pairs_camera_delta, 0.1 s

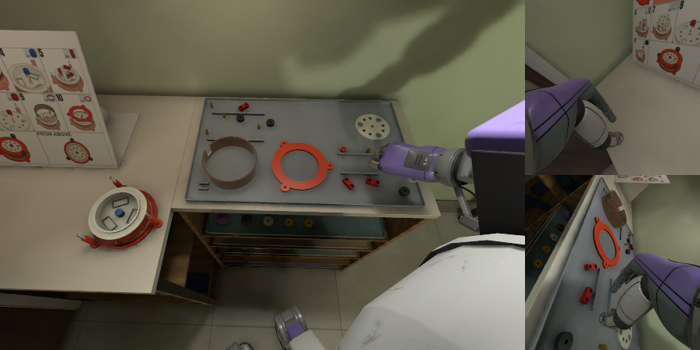R 279 -14 556, 15 3 99, -93 -33 15, 23, tips 15 20 124, 15 73 126, 7 44 74, -10 40 66. L -532 82 415, 0 50 86, 96 23 -14, 9, tips 15 -29 124, 15 -64 125, 7 -43 74, -10 -40 66. Base. Head -29 60. Camera 533, 0 -51 -86

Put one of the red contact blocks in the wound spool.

R: position x=-3 y=+5 z=+3 rotation rx=+0.0 ry=-0.5 rz=-0.9 grip=-1 thumb thumb_x=+0 thumb_y=+0 thumb_z=+0 index index_x=+0 index_y=+0 index_z=+0 middle middle_x=+0 middle_y=+0 middle_z=+0 ring ring_x=+0 ring_y=+0 ring_z=-1 | L: position x=+0 y=+0 z=+0 rotation rx=-0.1 ry=+0.0 rz=+0.2 grip=-1 thumb thumb_x=+0 thumb_y=+0 thumb_z=+0 index index_x=+0 index_y=+0 index_z=+0 middle middle_x=+0 middle_y=+0 middle_z=+0 ring ring_x=+0 ring_y=+0 ring_z=+0 | base forward=+0 left=+0 turn_left=+0.0 | head pan=-0.1 tilt=-0.1
